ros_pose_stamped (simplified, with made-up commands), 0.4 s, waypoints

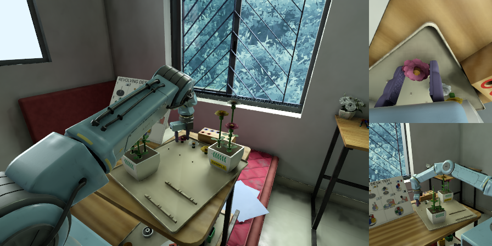R 738 143 806, 0 -1 -100, 83 -57 0, 44. Camera 42 -266 1232, 79 47 -40, 52 -86 0
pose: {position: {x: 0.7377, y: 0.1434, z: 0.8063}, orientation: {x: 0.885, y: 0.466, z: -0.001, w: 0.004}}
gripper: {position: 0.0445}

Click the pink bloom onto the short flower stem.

pose: {position: {x: 0.7377, y: 0.1433, z: 0.8143}, orientation: {x: 0.884, y: 0.467, z: -0.002, w: 0.003}}
gripper: {position: 0.0374}
